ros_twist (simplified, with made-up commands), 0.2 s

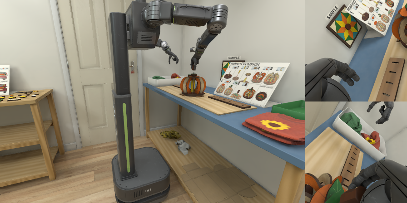R 482 1 1026, 1 -3 -100, 22 98 -2, 23, tips 14 19 105, 20 54 105, 5 56 105, -9 36 47, -18 35 43. L 483 349 1060, 0 0 -100, -83 56 0, 58, tips 13 -4 105, 20 -74 105, 5 -75 105, -9 -34 55, -18 -33 50. Base. Camera -242 -980 1088, 34 90 -28, 94 -35 -1

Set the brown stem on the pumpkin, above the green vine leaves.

right_twist: {linear: {x: -0.002, y: -0.006, z: 0.002}, angular: {x: 0.00, y: 0.00, z: 0.00}}
right_gripper: {position: 0.008}
right_thumb: {thumb_x: 0.000, thumb_y: 0.000, thumb_z: 0.000}
right_index: {index_x: 0.000, index_y: 0.000, index_z: 0.000}
right_middle: {middle_x: 0.000, middle_y: 0.000, middle_z: 0.000}
right_ring: {ring_x: 0.000, ring_y: 0.000, ring_z: 0.000}
right_little: {little_x: 0.000, little_y: 0.000, little_z: 0.000}
left_twist: {linear: {x: 0.000, y: 0.000, z: 0.000}, angular: {x: 0.00, y: 0.00, z: 0.00}}
left_gripper: {position: 0.058}
left_thumb: {thumb_x: 0.000, thumb_y: 0.000, thumb_z: 0.000}
left_index: {index_x: 0.000, index_y: 0.000, index_z: 0.000}
left_middle: {middle_x: 0.000, middle_y: 0.000, middle_z: 0.000}
left_ring: {ring_x: 0.000, ring_y: 0.000, ring_z: 0.000}
left_little: {little_x: 0.000, little_y: 0.000, little_z: 0.000}
cmd_vel: {linear: {x: 0.000, y: 0.000}, angular: {z: 0.00}}
